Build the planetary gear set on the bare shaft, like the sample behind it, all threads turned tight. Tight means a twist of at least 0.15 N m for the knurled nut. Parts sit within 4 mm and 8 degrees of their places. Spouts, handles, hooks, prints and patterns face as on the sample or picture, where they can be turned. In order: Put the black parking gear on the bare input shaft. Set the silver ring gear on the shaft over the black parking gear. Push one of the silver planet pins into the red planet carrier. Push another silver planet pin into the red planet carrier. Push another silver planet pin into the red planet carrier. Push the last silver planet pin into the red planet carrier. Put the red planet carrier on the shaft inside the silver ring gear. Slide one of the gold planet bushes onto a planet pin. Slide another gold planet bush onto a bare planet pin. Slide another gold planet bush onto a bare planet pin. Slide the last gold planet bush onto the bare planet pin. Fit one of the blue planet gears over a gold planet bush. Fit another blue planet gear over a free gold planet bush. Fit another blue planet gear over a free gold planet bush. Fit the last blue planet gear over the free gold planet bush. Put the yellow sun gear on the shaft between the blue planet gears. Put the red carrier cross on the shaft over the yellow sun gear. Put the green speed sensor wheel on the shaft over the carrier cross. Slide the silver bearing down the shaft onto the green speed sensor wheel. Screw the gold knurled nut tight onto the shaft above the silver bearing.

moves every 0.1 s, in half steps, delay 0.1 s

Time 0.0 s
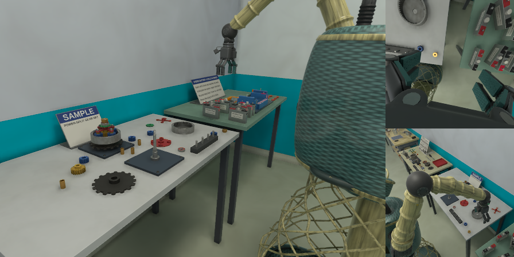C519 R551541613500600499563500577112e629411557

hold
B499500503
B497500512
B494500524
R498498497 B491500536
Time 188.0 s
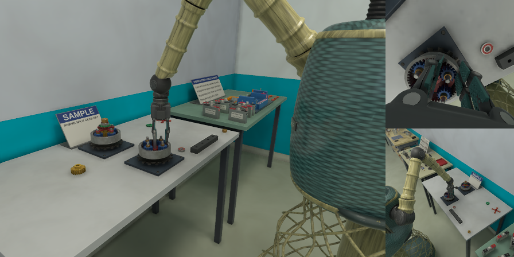C519 R470597499500600500599500513036e525438465

hold
hold
hold
hold
hold
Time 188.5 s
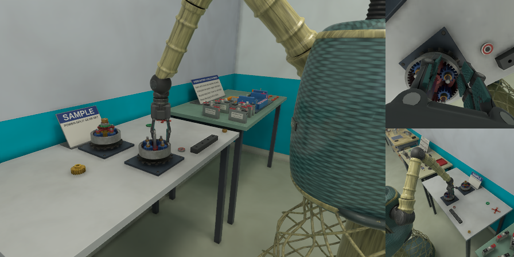C519 R470597499499600500599501513046e525438465

hold
hold
R500492500
R502478499
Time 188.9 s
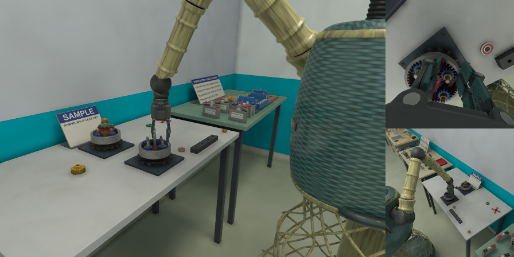C519 R470597499500600500599500513043e526438465

R501458497
R499440498
R495436496502498499500e536464497
R490442495502494499492e533468508
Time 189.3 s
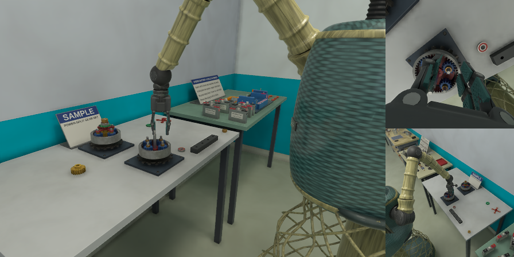C519 R470587499499600500599501513043e530434462

R480450491499488498500e523478500
R470456486499484498500
R459464479500480500500
R451472474500474500500
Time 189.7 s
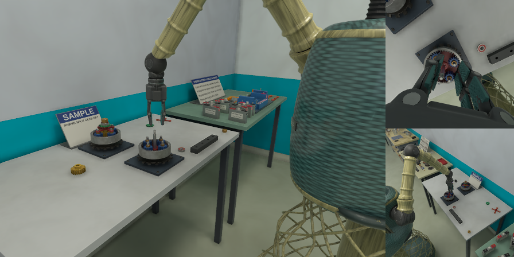C519 R465577496500600500597500523035e536428462

R444482471500470500500
R437490466500466500500
R431498465500464500500
R431504465500464500500
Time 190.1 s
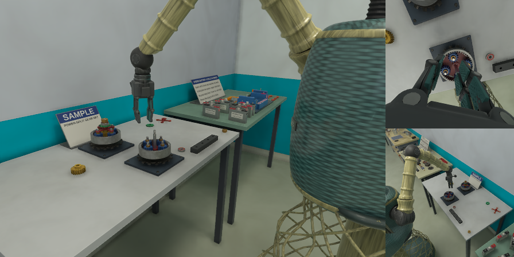C519 R452573490500600500589500545035e534430461

R433510464498464501500
R431512465498462501500
R431518465501462502500
R431522465501464502500
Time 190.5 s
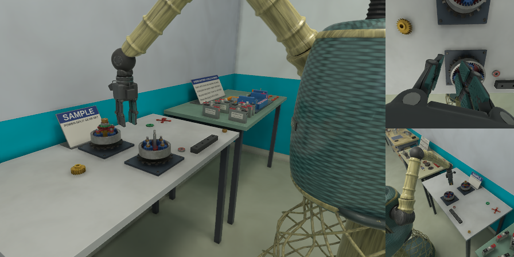C519 R437575482500600500573500569035e527437463

R433524464500464500500
R434526466498464501500
R432530467499464503500
R431532465501464502500
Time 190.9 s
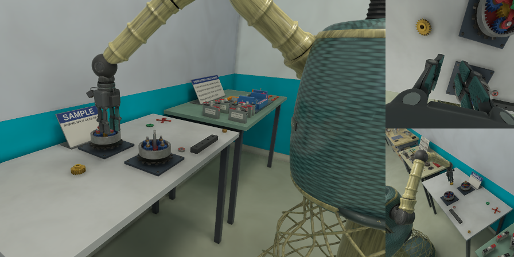C519 R422581474500600500551500586035e518448465

R432536462501464502500
R432540462498464501500
R434546466498464501500
R436548469501466502500
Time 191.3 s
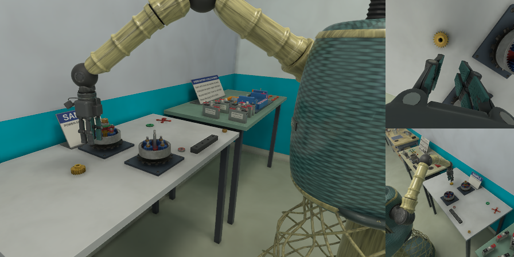C519 R407589466501600500526500597035e508462466

R447548472501470502500
R460544478499478503500
R475534487499488503500
R490524495498494501500
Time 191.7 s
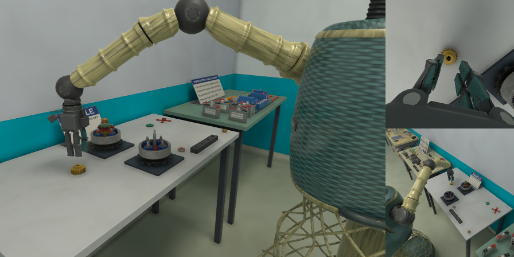C519 R396600460500600500505500600035e499481467

R498512497
hold
R500498500501500502500
hold
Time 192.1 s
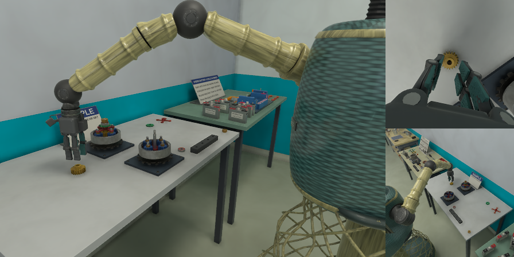C519 R395602460500600500504500600035e499482467

R500500500
R500508500
R502520499
R501534497
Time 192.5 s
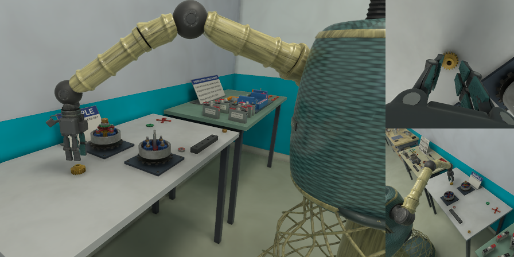C519 R395603460500600500504500600035e499482467

R501540497
R500536500
R501524502
hold
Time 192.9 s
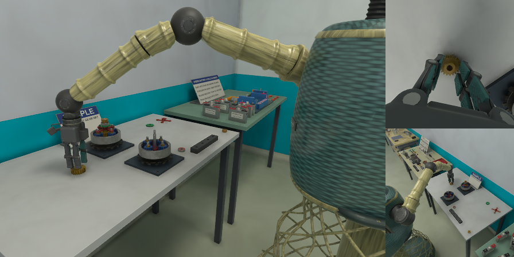C519 R395611460500600500504500600035e497487467

R502502499
hold
R500500500502500499465
R500500500
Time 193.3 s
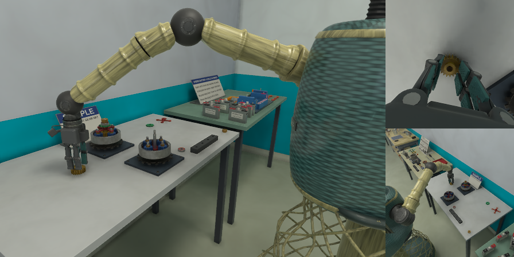C519 R396611460500600500504500600033e497488467

R500500500500500500500
hold
hold
hold
R500488500
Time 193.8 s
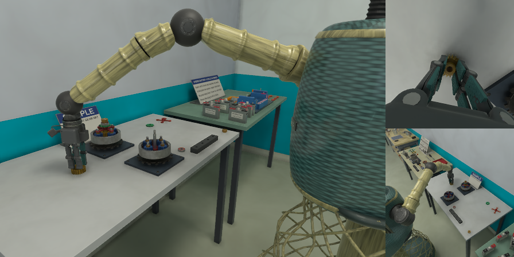C519 R396612460500600500504500600022e497488467

R502476499
R504452500
R510434501500502500500
R519424507500504500500
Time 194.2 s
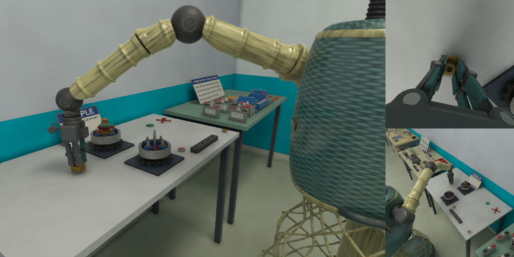C519 R396607460500600500504500600022e498485466

R531426512500506500500
R541428517500508500500
R555430520499510498500
R570434525499514498500
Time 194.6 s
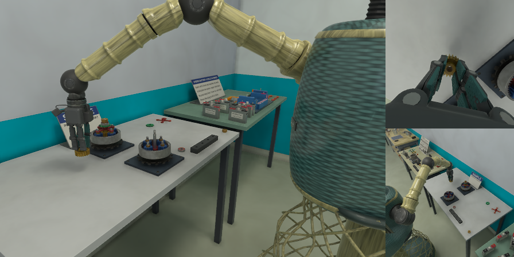C519 R402591462499600500509500600022e504469467

R580438531500518500500
R588444532502520499500
R594452534501520497500
R598462536499520498500
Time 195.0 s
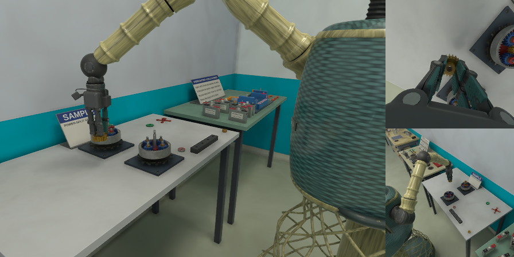C519 R419578469499600500521500598022e516449468

R600468540499520498500
R602474540501522497500
R603478537501522497500
R600486537501522497500
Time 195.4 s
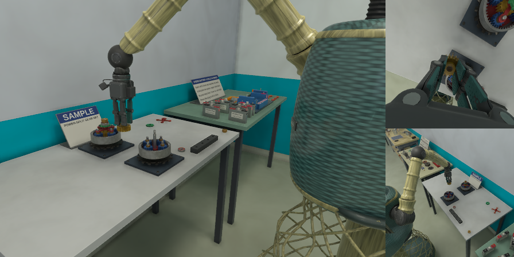C519 R440572477499600500536500593022e530433469

R595494535500520500500
R577502530500516500500
R559508523501512497500
R536512513501508497500
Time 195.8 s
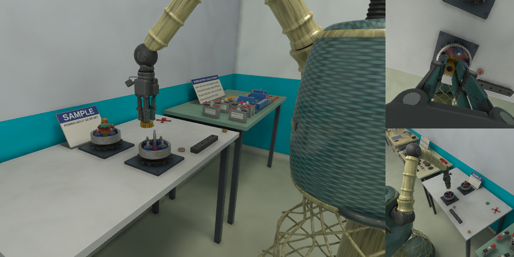C519 R460570485499600500549500587022e541423471

R518510506
R507504503500502500500
R503500501
hold
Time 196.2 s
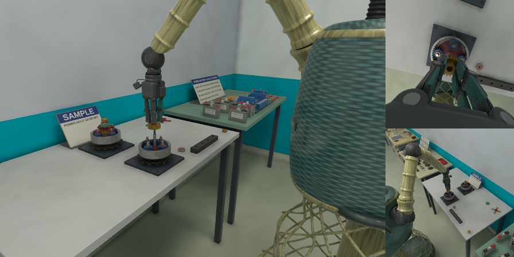C519 R465573487500600500553500585022e542423471

hold
R502504499500496500500
R503510498500494500500
R502518499500496500500
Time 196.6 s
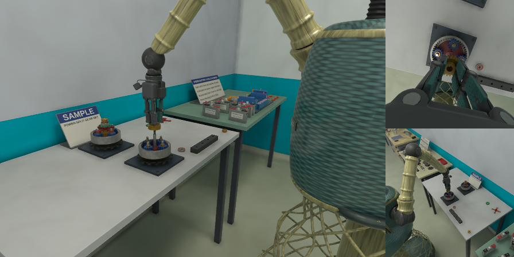C519 R465574487500600500551500586022e541423472

R502524499500498500500
R502526499
R500528500
R500532500
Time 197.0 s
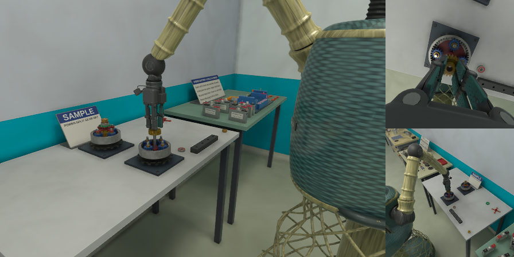C519 R466579487500600500550500586022e538425473

R502540499
R501534497
R501524497
R502510499
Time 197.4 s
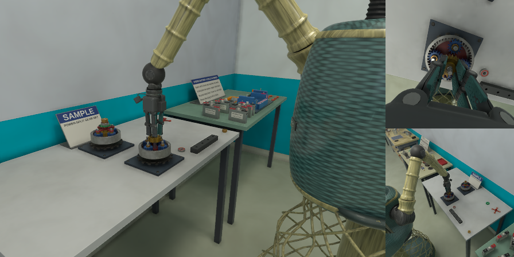C519 R465587487500600500550500586022e533430473

hold
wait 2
R502500499
R501504497
R501508497
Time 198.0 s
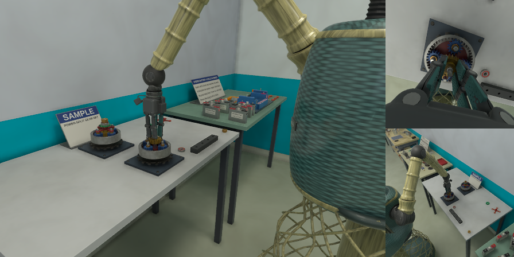C519 R465588487500600500550500586022e532431474

R502510499
R502510499
R502510499
R502508499
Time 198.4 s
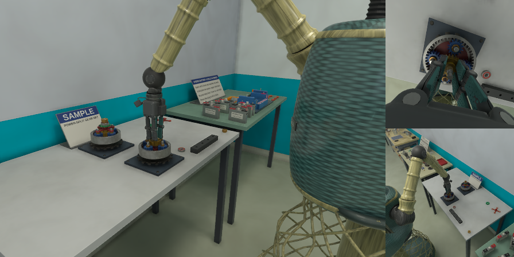C519 R465591487500600500550500586022e531432474

R501508497
R501510497
R502510499
R502508499
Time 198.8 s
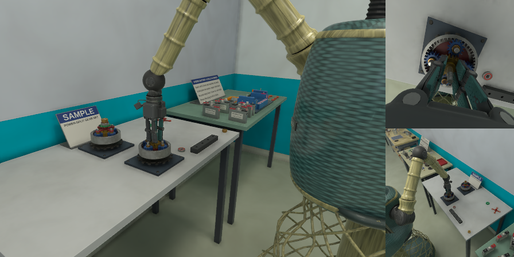C519 R465593487500600501550500586022e529434474

R502506499
hold
hold
R499500498500500500510
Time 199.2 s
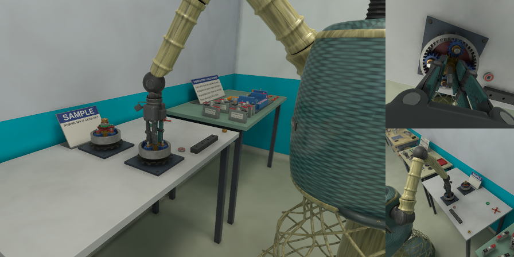C519 R465595487500600500550500586022e528435474

R499500498500500500507
hold
hold
hold
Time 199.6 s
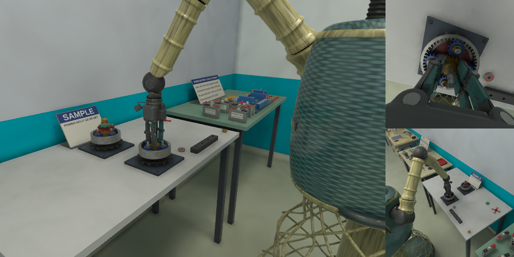C519 R465595487500600500550500586029e528435474

hold
R502490499
R502476499
R500452500
R500436500
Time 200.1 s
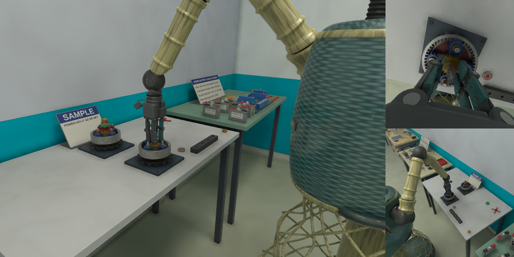C519 R465591487500600500550500586029e530433474

R502434499
R501444502
R499458510
R499472522500498500508
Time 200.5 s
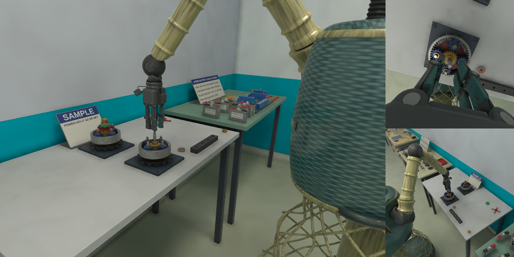C519 R465578487500600500550500586029e538426473

R499478543500496500500
R497482563499494498500
R496488585499494498500
R495494602500492500500
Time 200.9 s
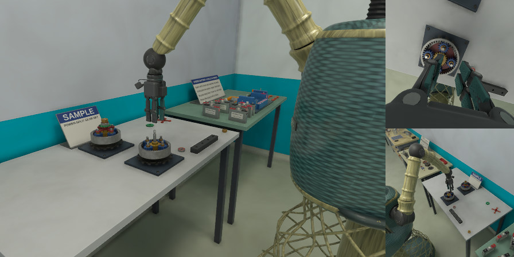C519 R465573498500600500547500588037e541424479

R495500606500490500500
R495502609501492502500
R496506611503492501500
R495510609502492499500
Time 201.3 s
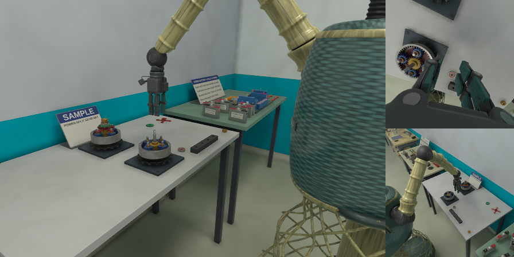C519 R463574525500600500541500591037e541427500

R495512609502492499500
R495512609501490502500
R496514608501490502500
R496516611502492499500
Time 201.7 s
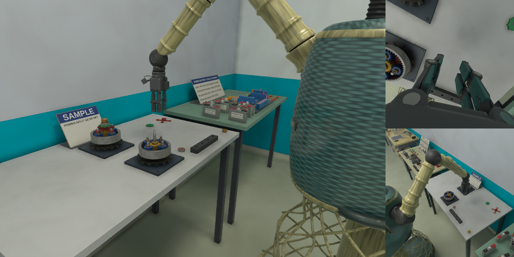C519 R462576546500600500535500594037e540431513

R493518610502492499500
R494520607501492502500
R495520609501492502500
R496522608501490502500
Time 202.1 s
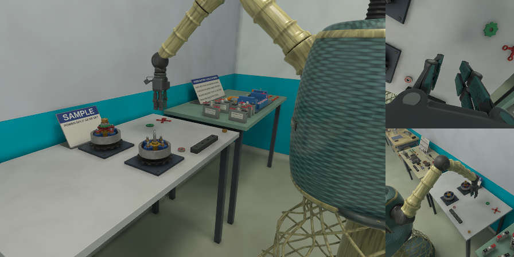C519 R461581570500600500529500596037e540439530

R494524605503490501500
R495524606502492499500
R494526607500492500500
R494528607501492502500
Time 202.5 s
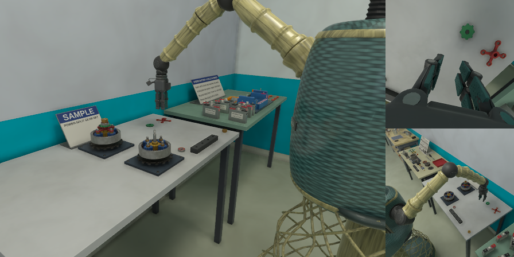C519 R459586594501600500522500597037e540451545

R494532605503492501500
R494534600503492501500
R494538597501492502500
R496542592501492502500
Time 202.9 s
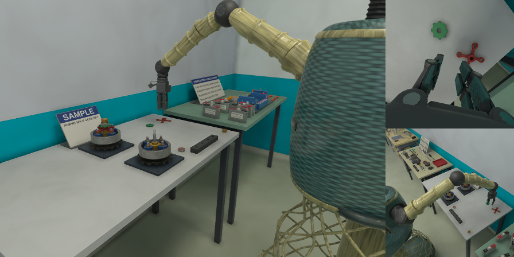C519 R458593617501600500516500599037e540466558

R497542575501494502500
R496538550501496502500
R497528525
R499520510503498501500
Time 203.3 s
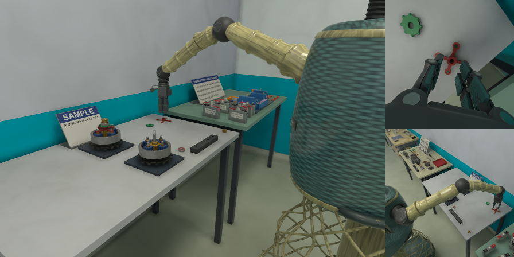C519 R457603632500600499512501599037e538483566

R500508500
hold
hold
hold
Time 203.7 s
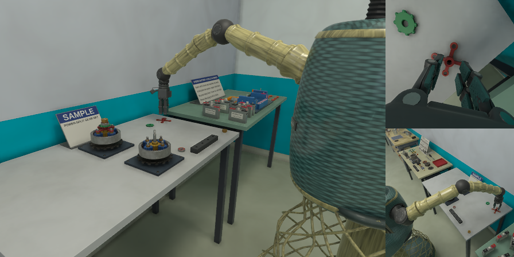C519 R457605633500600500511500599037e538486567

hold
hold
R498498497
hold
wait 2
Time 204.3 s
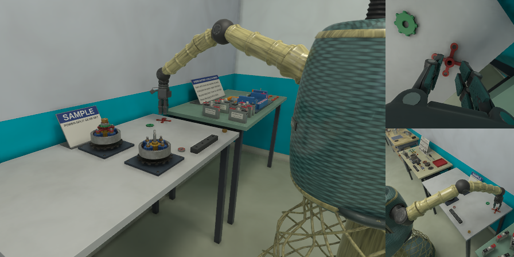C519 R457605633500600500511500599037e538485567

R502508499
R502520499
R502534499500502500500
R501542497
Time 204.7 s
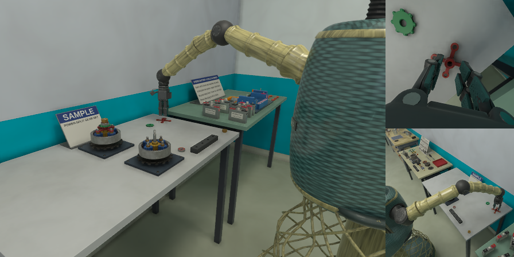C519 R457608633500600500511500599037e537487567

R501536497
R502524499
R500510500
R501502497
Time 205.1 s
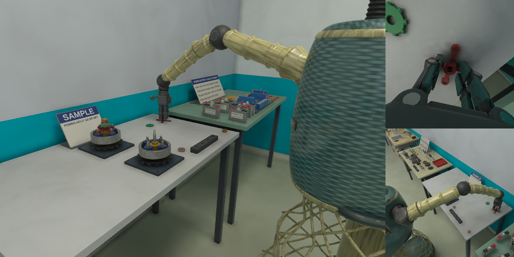C519 R457615633500600500512500599037e536492568

hold
R501498497500500500463
hold
hold
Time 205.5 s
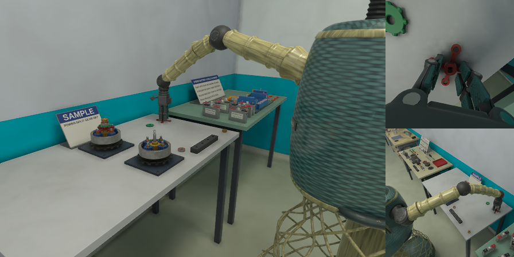C519 R457615633500600500512500599025e536492568

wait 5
R500498500
hold
hold
hold
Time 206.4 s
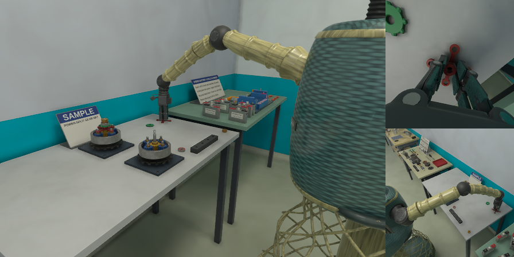C519 R457615633500600500512500599024e536492568

R502488499
R501476497
R501458494
R502446487
R501440476500502500500
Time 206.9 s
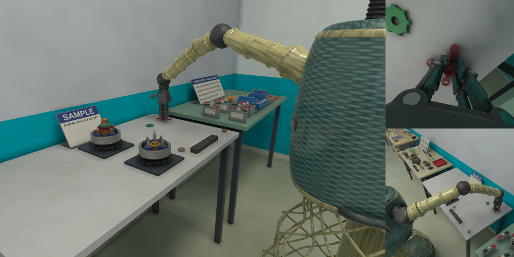C519 R457611633500600500512500599024e537489567

R502440461500504500500
R502440447500504500500
R503442432499506498500
R505444417499508498500
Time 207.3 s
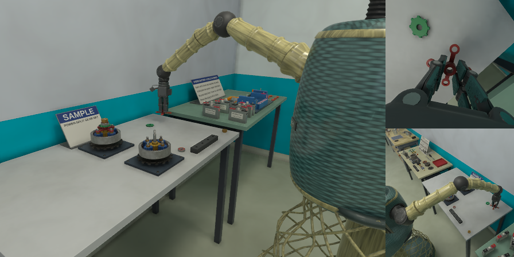C519 R458598625499600500514500599024e539475563

R505448405500508500500
R505454401500508500500
R505458398499510498500
R503464395499510498500
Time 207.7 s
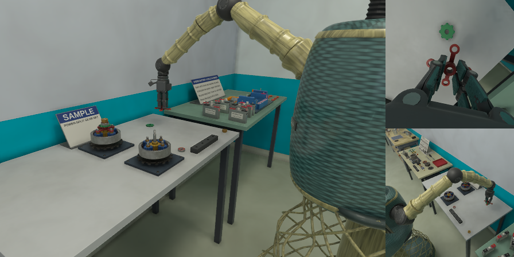C519 R459588606499600501520500598024e541458552

R505470394499510498500
R505472394499510498500
R506474395499510498500
R505476394498508501500
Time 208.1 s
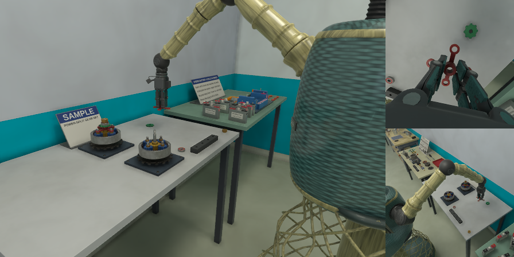C519 R460580580500600501529499596024e541442534

R504480392498508501500
R505480394499510498500
R505482391499510498500
R504484392500510500500
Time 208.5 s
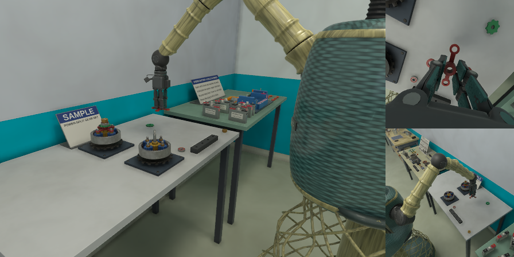C519 R462577560500600501535500594024e541435523

R506488393500510500500
R505488394497510499500
R504490392497510499500
R505492394500510500500
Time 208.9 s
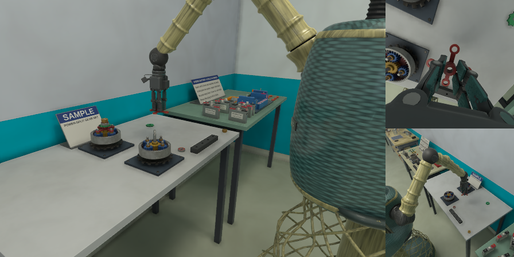C519 R463574536500600501542500591024e540428506

R505492391500510500500
R505494391497510499500
R505498394497508499500
R505502398500508500500
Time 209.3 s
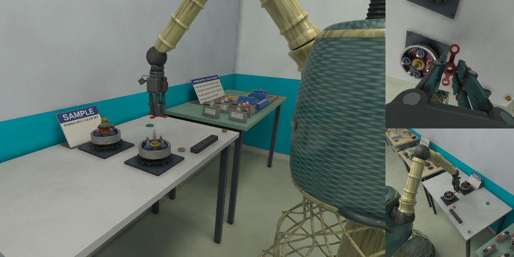C519 R464572513500600500549500587024e541424489

R506506403500510500500
R503510418500508500500
R504512439497506499500
R501514464
